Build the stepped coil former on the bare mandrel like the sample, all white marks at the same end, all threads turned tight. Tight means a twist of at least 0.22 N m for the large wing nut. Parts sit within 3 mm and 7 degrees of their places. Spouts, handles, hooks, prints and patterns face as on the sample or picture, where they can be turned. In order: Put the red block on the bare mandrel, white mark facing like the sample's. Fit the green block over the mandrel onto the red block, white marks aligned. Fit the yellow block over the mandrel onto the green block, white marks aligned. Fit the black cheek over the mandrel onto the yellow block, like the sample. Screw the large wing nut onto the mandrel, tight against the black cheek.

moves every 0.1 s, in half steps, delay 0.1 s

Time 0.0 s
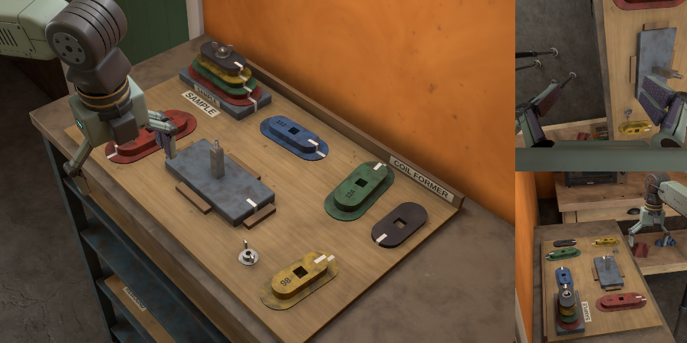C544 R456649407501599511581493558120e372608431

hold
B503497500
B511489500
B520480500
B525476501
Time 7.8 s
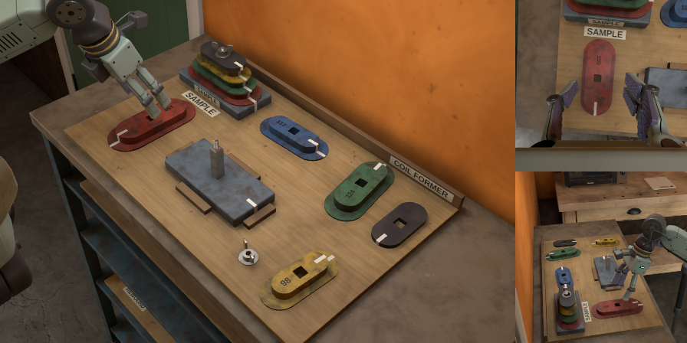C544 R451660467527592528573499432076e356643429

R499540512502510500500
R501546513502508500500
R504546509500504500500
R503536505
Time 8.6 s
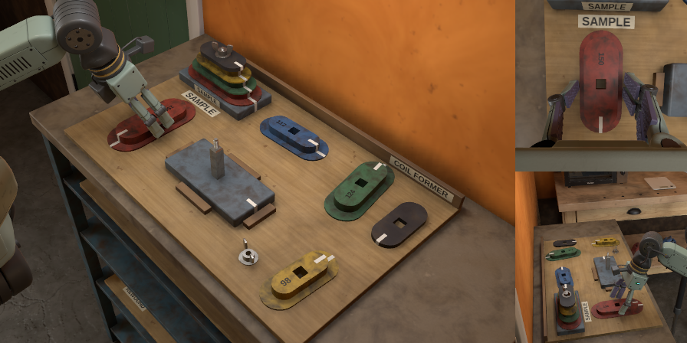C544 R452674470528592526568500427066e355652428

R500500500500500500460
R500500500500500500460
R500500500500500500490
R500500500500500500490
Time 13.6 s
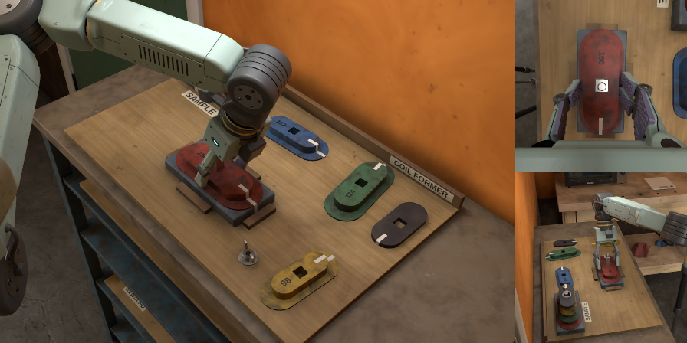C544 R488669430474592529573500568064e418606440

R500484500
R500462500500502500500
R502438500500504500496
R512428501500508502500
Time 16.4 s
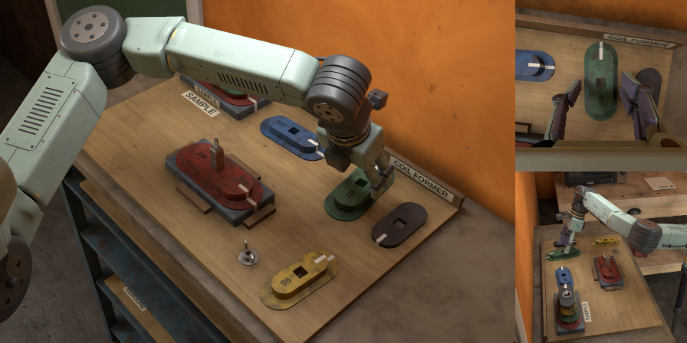C544 R545670426526591532577500436066e446620441

R501512502500500500460
R500504502500500500460
R500500500500500500460
R500500500500500500460
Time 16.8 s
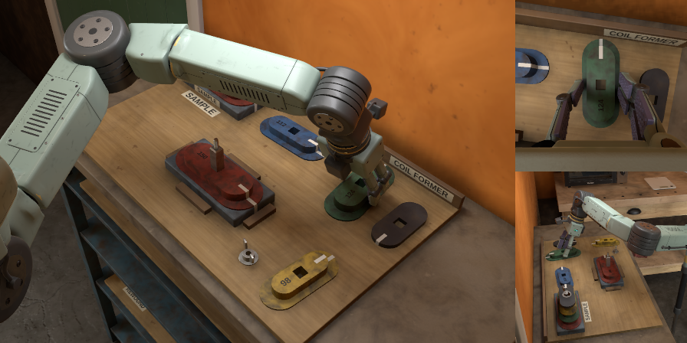C544 R546674427526591532577500436054e446622442

R500500500500500500460
R500500500500500500490
R500500500500500500490
R498498500500502500490
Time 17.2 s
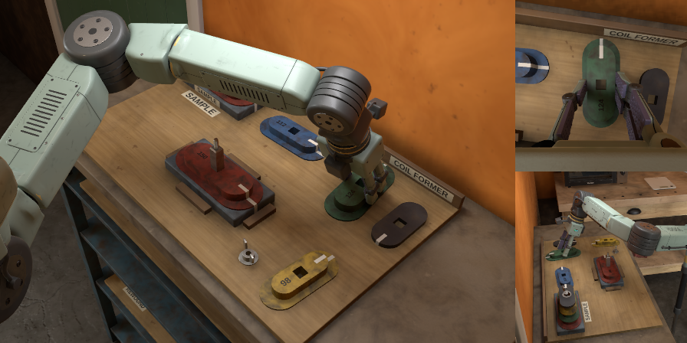C544 R546674427526591531577500436046e446622442

R494492501500506500500
R485482501500512500500
R470468503500524500500
R454454506500538500500
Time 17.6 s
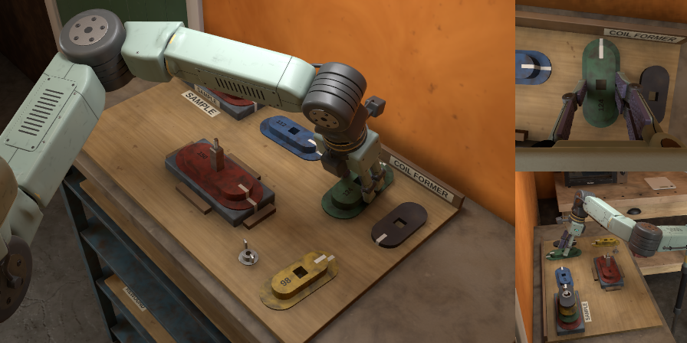C544 R544672427527591530574500432046e444621442

R437442506500550500500e410508524
R429438506500558500500
R424438509500562500500
R422442509500562502500
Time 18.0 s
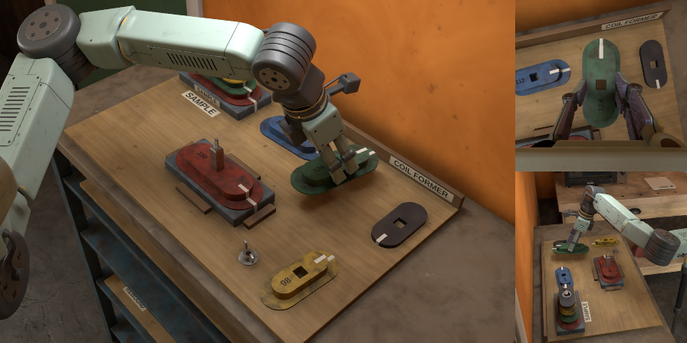C544 R531661428537591519545500411046e426622447

R420444508500566502500
R418448508500568502500
R416452509500568502500
R416460507498568501500e460546505
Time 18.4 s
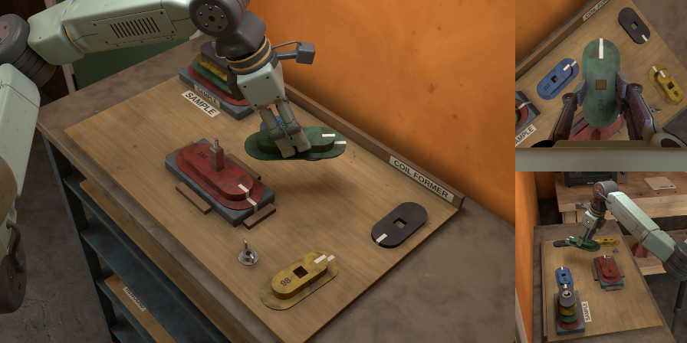C544 R514648430541591500498501400046e408628449

R414470507498570501500e467540503
R416482509500570500500e456512494
R424498507500562500500e445492487
R437514506500550502500e450488486
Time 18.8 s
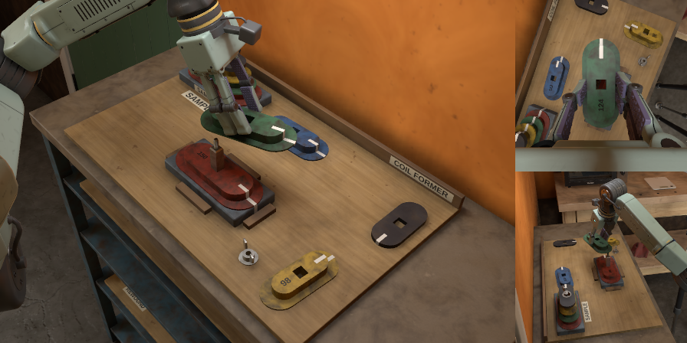C544 R495642432536591479448500414046e398635449

R456520504500534502500e463492489
R477518503500520502500e479494493
R491516502
R498512500
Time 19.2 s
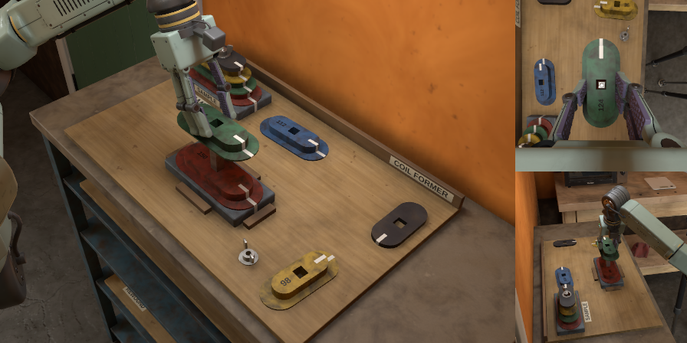C544 R485646433527591470426500432046e389634446

R500508500
R500504500
hold
hold
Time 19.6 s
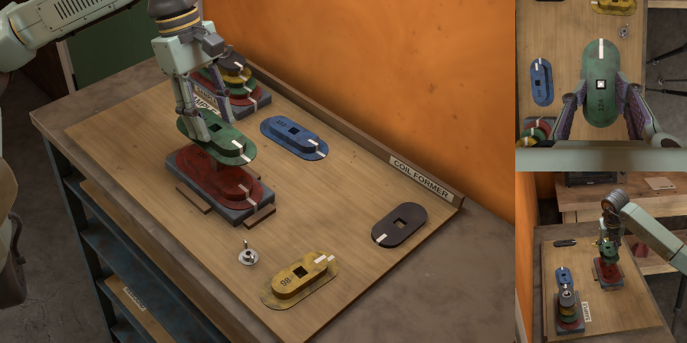C544 R485647432527591470426500432046e389634446

hold
R500508500
R500516500500500498500
R500522502
R498524501
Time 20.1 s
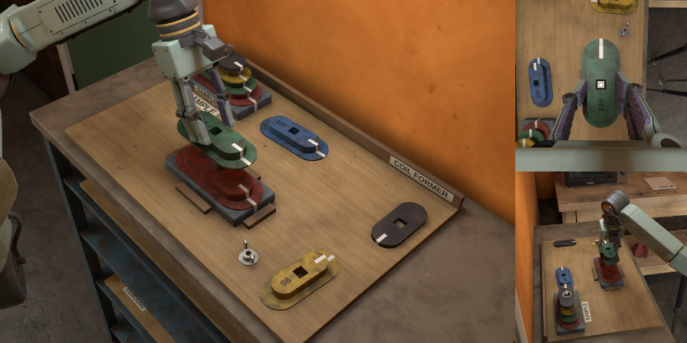C544 R485649432528591470426500432046e389636446

R498522500
R500518500
R500522500
R500530500
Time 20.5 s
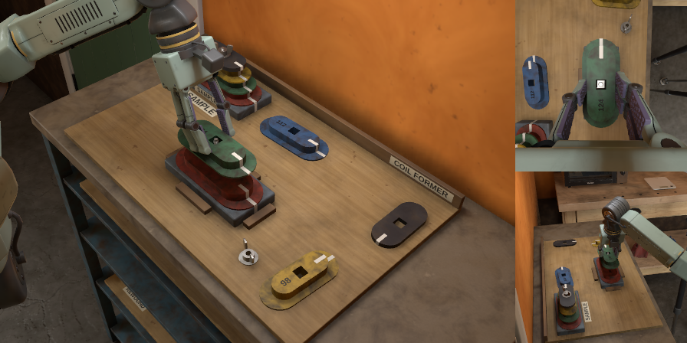C544 R485654433528591470426500432046e387639446

R500536500
R500536500
R500528500
R500518500
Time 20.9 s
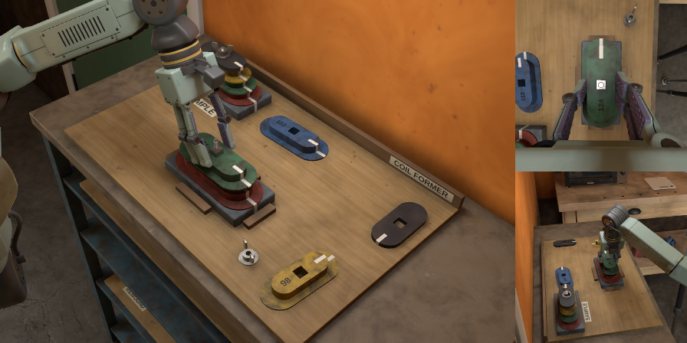C544 R485661433528591470426500432046e386643446

R500508500
hold
hold
R500502500500502500510
R500502500500502500509
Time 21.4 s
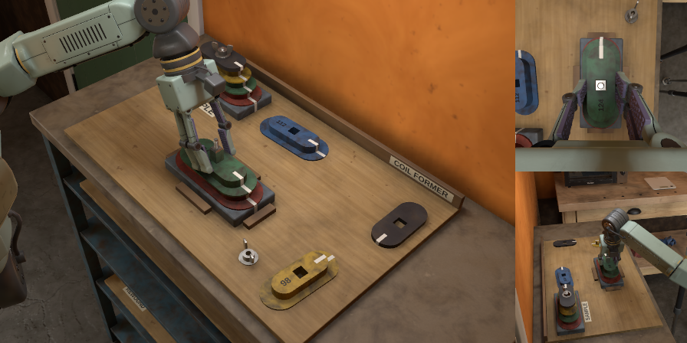C544 R485664432528591470426500432046e386645446

hold
hold
R500494500500498500509
R500486500
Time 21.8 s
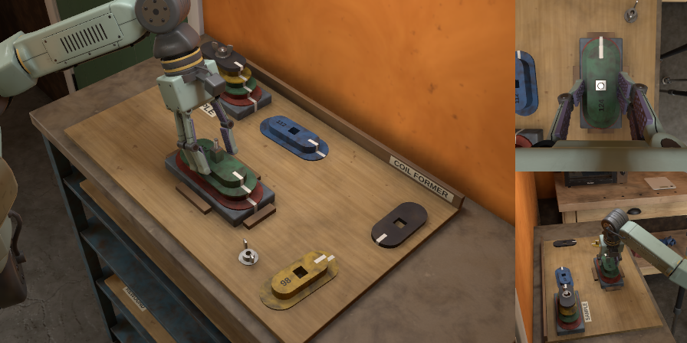C544 R485664433528591470426500433055e386645447

R503472495500494500500
R510458484500488500500
R520454468500474500492
R531462448500458500500
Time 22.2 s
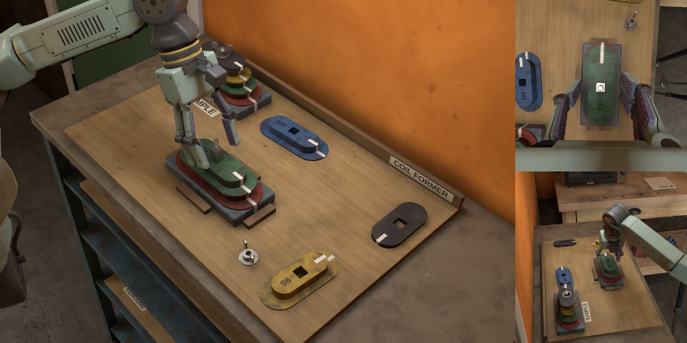C544 R487657430530591472431500427064e387638446

R541478431500446500500
R544494424500440500500
R548506419500436500500
R548514419500436500500
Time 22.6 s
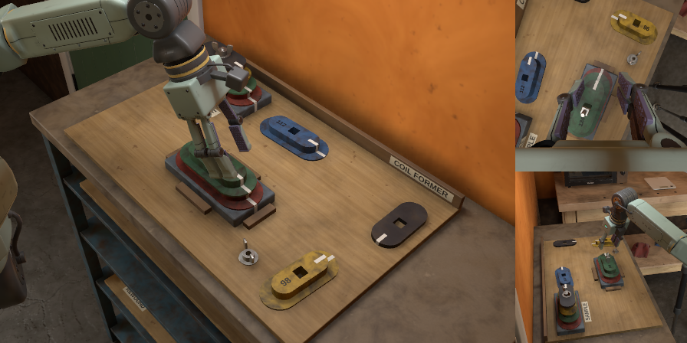C544 R494653417537592485461500408056e388627444

R547520421500434500500e568430491
R547526421498434500500e601462505
R548526419498434500500e628476505
R545524422498436500500e641480496
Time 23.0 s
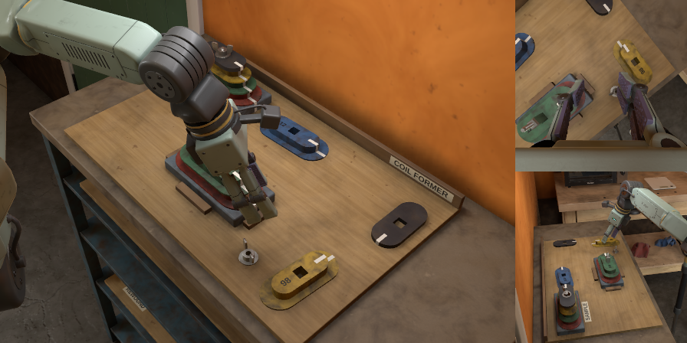C544 R505657400539592504509501400056e403611442

R541520427498440500500e645488486
R535516436498448500500e634500480
R528512451500460500500e607506480
R518508467500474500500e572508482
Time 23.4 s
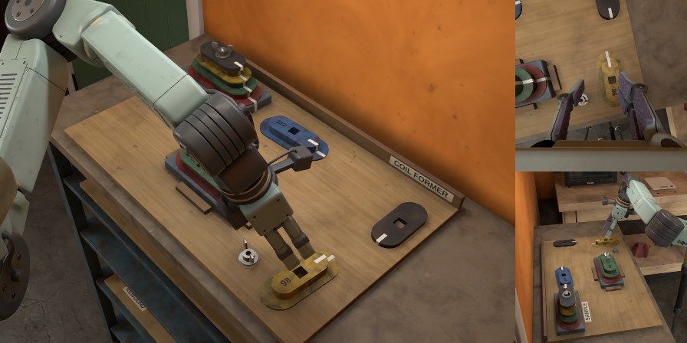C544 R514662384534592520551500414056e433608440

R510504484498486500500e537510492
R503506495498494500500e520518503
R500506498e513520505
hold
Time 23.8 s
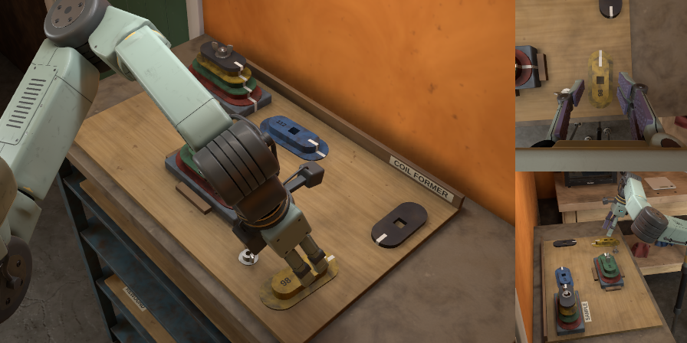C544 R516663380530592524562500422056e444611438

hold
hold
R500508502
R501520504
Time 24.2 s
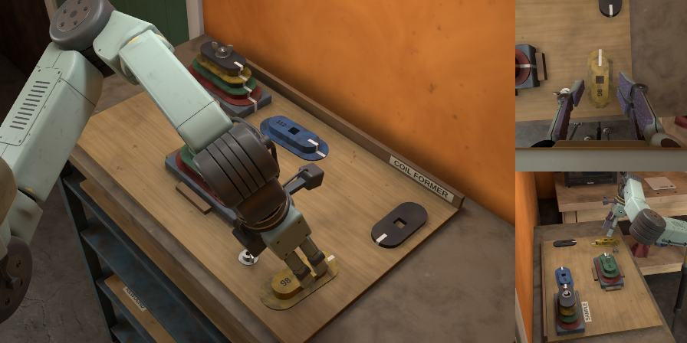C544 R516663379531592524562500422056e445612438

R503536505
R505544505
R505536503
R503526503500500500460
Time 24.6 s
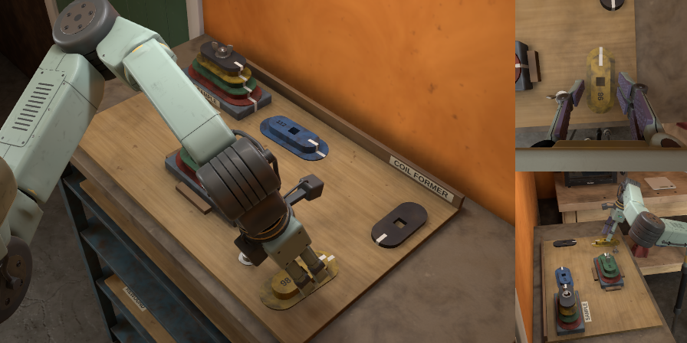C544 R517670380531592524562500422056e445615439

R500512500500500500460
R500504500500500500460
R500500500500500500460
R500500500500500500460
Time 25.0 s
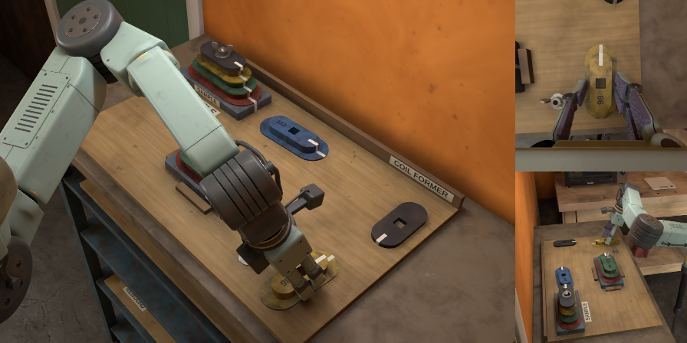C544 R517674381530592524562500422042e446616439

R500500500500500500490
R500500500500500500490
R500500500500500500490
R500498500
